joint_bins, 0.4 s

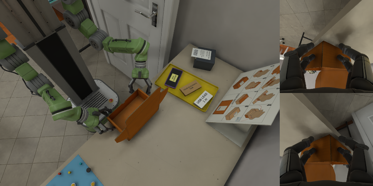R joints -1 -10 38 88 63 -111 -99, 543 -77 834, 37 46 -81, -79 61 -2, 64, tips 19 -40 147, 18 40 146, -18 40 147, -18 -40 146. L joints 11 -17 53 75 69 -113 -109, 544 154 836, 37 -47 -80, 79 62 0, 64, tips 19 40 147, 18 -40 146, -18 -41 147, -18 40 147. Torso joints 648. Base. Camera 855 -142 1578, -36 34 -87, 74 68 -4

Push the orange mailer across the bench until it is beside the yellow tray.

128 128 128 128 128 128 128 130 128 128 128 128 128 128 128 128 128 128 128 128 128 128 128 128 128 128 128 131 128 128 128 128 128 128 128 128 127 128 128 128 128 142 131 128
